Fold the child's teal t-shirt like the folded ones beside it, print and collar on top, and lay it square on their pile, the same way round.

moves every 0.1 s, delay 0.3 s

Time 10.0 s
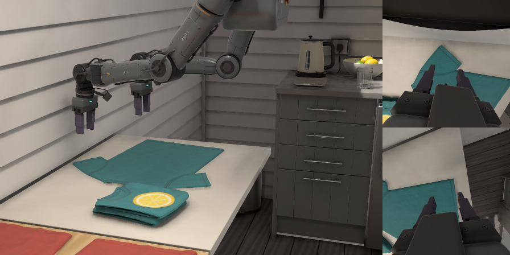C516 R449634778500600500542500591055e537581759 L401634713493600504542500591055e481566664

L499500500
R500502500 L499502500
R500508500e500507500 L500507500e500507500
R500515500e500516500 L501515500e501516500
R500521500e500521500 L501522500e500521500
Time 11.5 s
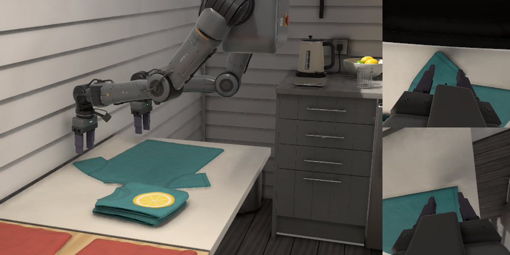C516 R449656778500600500542500591055e537602758 L400656713492600504542500591055e480587664

R499501500
hold
hold
hold
R501503500 L500503500
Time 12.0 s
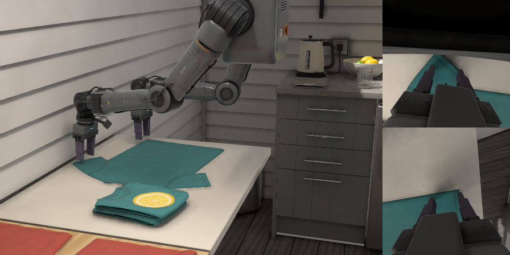C516 R449660778500600500542500591055e537607759 L400660713492600504542500591055e481592663

R500505500 L500505500
R500507500 L500506500
R500507500 L500508500
R501508500 L500509500
R501509500 L500508500
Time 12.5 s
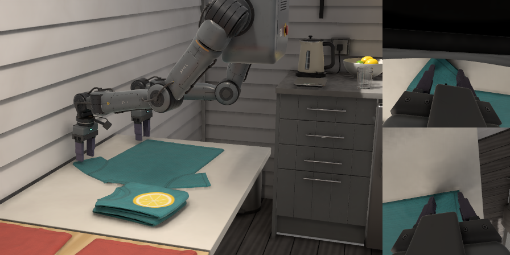C516 R449662778501600500542500591055e537607759 L400661713492600504542500591055e480591664

R500509500 L501508500
R499508500 L500508500
R500507500 L500508500
R502509500 L501510499
hold
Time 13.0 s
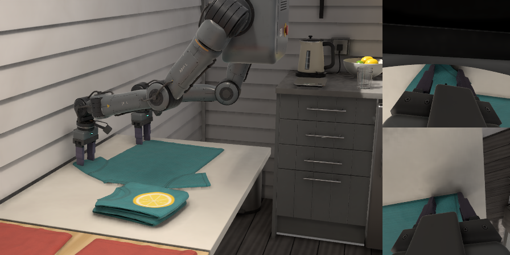C516 R449666778500600500542500591055e537607758 L400665713492600504542500591055e479590664

hold
R502509499
hold
hold
R503507499 L503508498
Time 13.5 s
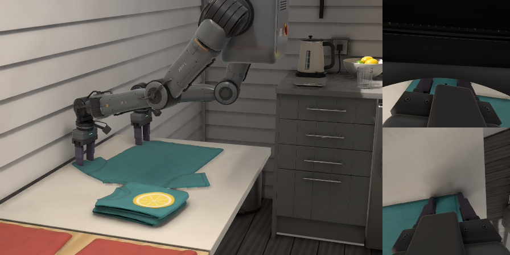C516 R448666778501600500542500591055e537607758 L400665714492600503542500591055e479590665

R502504500 L502504499
R502503500
L501503499
hold
hold
R501503498500501501490 L503503499500500500490
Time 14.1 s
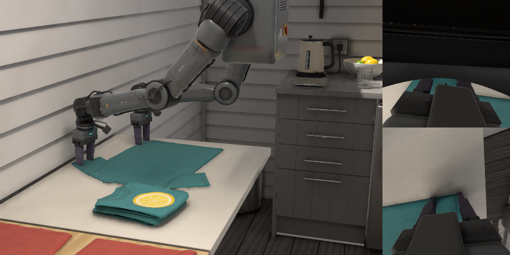C516 R448666778500600500542500591055e537607758 L400665714492600503542500591055e479590665

R501503497500500500490 L505503499500500500490
R501503495500500500490 L506504500500500500490
R501503495 L505504499
R502503496499500500490 L505503499
R502503498499500500495 L504503499500500499495
R502504498500500500500
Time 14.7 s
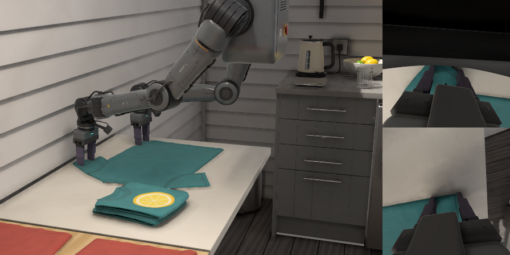C516 R448666776500600500542500591045e537607758 L401665714492600503542500591045e480591664

hold
R502503498500500500507 L502504499500500500500
hold
hold
hold
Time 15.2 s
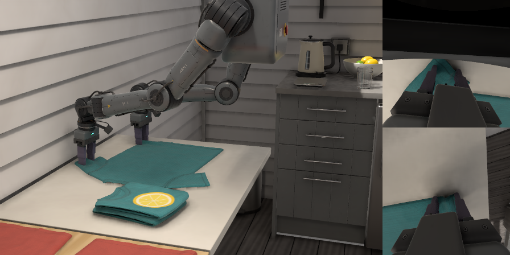C516 R448666776500600501543500591040e537607758 L401665714492600503542500591040e480591664

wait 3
R502503498499500500490 L504503499500500500490
R502503496499500500490 L506503499
R502504495500500499490 L506504499
R501504495 L506504499
R501503496499499500490 L505503499500500499497
hold
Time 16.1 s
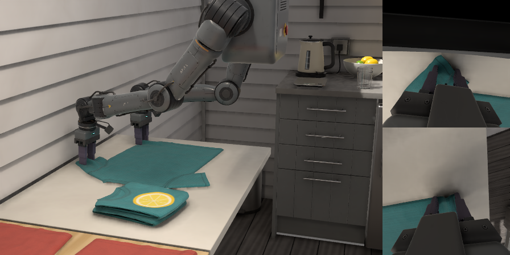C516 R448666776500600500543500590041e537607758 L402665714492600504542500591036e481592664

R502503498500500500500
L502503499500500500500
hold
hold
hold
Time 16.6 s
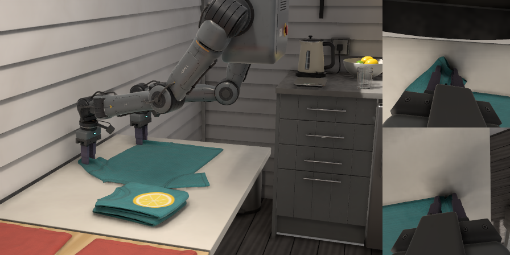C516 R448666775500600500542500591027e537607758 L403665714492600504542500591028e482593664

R502503497499500500490 L504503499500500500490
R502503496 L506504499
R502504495500500500497 L507504499
R502504495 L506503499
R502503496 L505503499
L503504498500500499497
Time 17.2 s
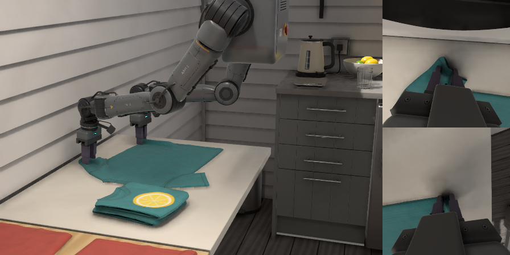C516 R448666774500600500542500591015e537607757 L404665714491600504542500591028e483594663

hold
hold
R502504498499500500503
hold
hold
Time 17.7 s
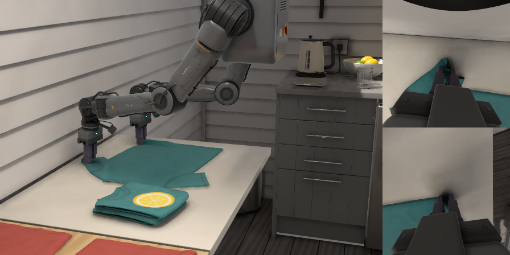C516 R448666774500600500542500591015e537607757 L404665715492600504542500591015e483594663

R502503496500500500493 L504503499500500500492
R502503495500500500491 L506503499500500500492
R502504495500500500491 L507504499500500500492
R501503495500500499495 L506503499500500500495
hold
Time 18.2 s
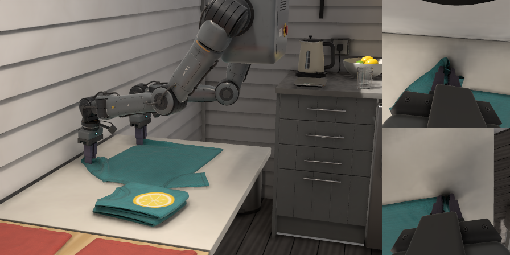C516 R448666773500600500542500591011e537607757 L405665715492600504542500591009e484594663

hold
R502503498
L503504499500500499490
hold
hold
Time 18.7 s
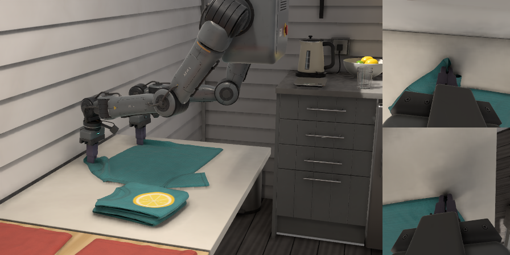C516 R447666772500600501542499591005e537607757 L406665715491600504542500591004e485595662

hold
R502499498500500501500 L503496498
R503495498500500502500 L504489497500500500500
R503492498501500503500 L503485497500500501500
R501490499501500503500 L503484497500500502500
R502490499501500503500 L503483498
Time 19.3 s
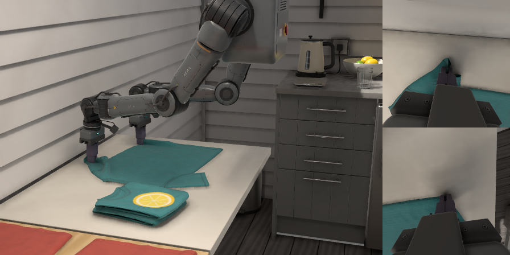C516 R448665771499600501542500591005e538608757 L407664714492600504542499591004e486596662

R503491499502500503500 L505483497501500502500
R504491499502500503500 L507483496501500502500
R505491498502500503500 L508484494501500502500
R505491497502500504500 L510484493501500503500
R506492497502500504500 L512484492501500504500
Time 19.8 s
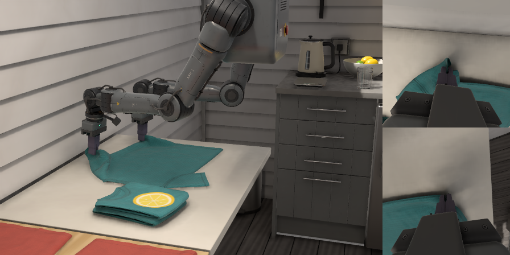C516 R449660771493600503543500591005e543609758 L409655713489599505542500591004e491600658

R508493497502500504500 L514485492502500504500
R508493496502500505500 L514486491502500504500
R508493496502500505500 L514487491502500504500
R509494496502500505500 L515488491502500503500
R509495496502499505500 L516489492501500503500
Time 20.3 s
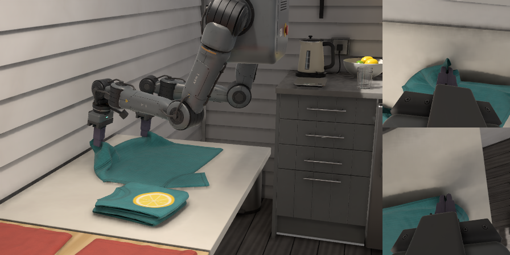C516 R453655769486599507543500590005e551611759 L416646709482598509542500591004e500605651

R509495496503500505500 L517490491501500504500
R509496495503500506500 L517492491502500504500
R510498496503500506500 L517495491502500504500
R510500496502500505500 L517498492502500505500
R509500496502500505500 L517500492502500505500
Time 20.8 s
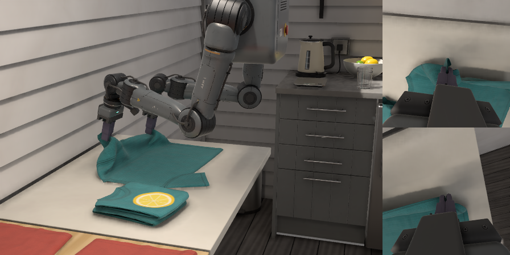C516 R457652767476596512542500591005e561611764 L425639704475596512542500591004e509609643

R509500495502500505500 L517500492502500504500
R510500495502500505500 L517500492502500504500
R509500496502500505500 L517500492502500505500
R509500496502500504500 L516500492502500505500
R506501497 L509500495
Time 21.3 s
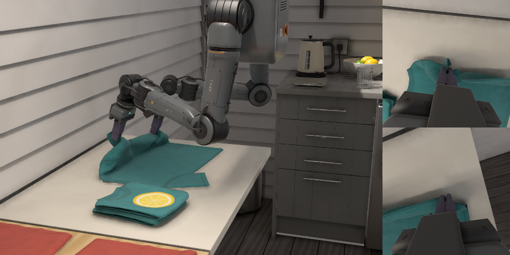C516 R463652764466593516542500591005e571609772 L434638700467593516542500591004e518611631

hold
hold
hold
hold
hold
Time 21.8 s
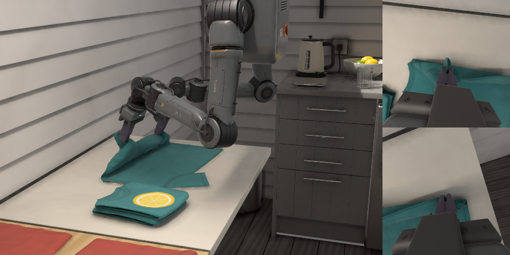C516 R466652763462591518543500590005e573608777 L439638697462591518542500591004e521611624

hold
hold
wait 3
R501500499502500504500 L504502498502500504500
R502501498504500508500 L508504496503500508500
R504502498504500508500 L511506495504500509500
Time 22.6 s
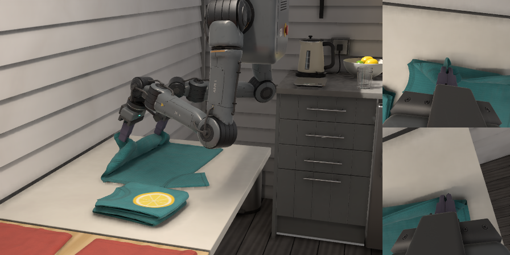C516 R466652763462591518543500591005e573608777 L439638697462591518542500591004e521611624

R503502498504500508500 L510505495504500508500
R502501497504499508500 L510505496504500508500
R504502499504499508500 L510506496504500508500
R504503498503500508500 L510507495504501508500
R504504499503500508500 L511509495504501508500
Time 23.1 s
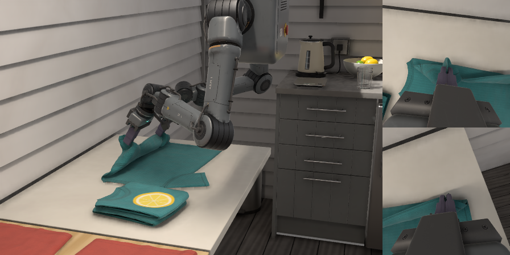C516 R467652762449582524542500591005e570600796 L445641695449583523542500591004e514604602

R504504499504500508500 L512510495504500508500
R504504499504500508500e490500500 L511510495503499508500
R504504499504500507500e494502498 L510510495503500508500
R503503500504501507500e498503495 L509510495503500507500
R503504498503501506500 L509510495502500506500
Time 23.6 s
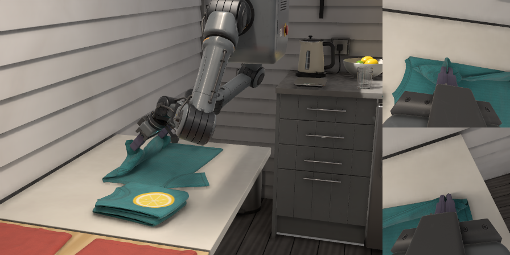C516 R470654761437572529542500591005e564597800 L451646692437572529542500591004e505597592

R503504498503500505500 L508511496502500506500
R504504499503500505500 L507512497503500505500
R503504499502500505500 L507511497503500505500
R503504498502500505500 L507511496502500505500
R503503499502500504500 L506511497501500504500
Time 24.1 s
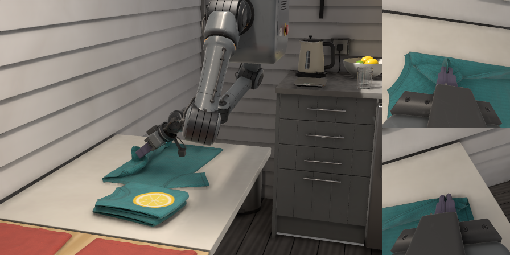C516 R471656761429562533542500591005e564599797 L455652690429562533543500590004e510597591

R502502499 L503507499
hold
hold
R500500500
hold
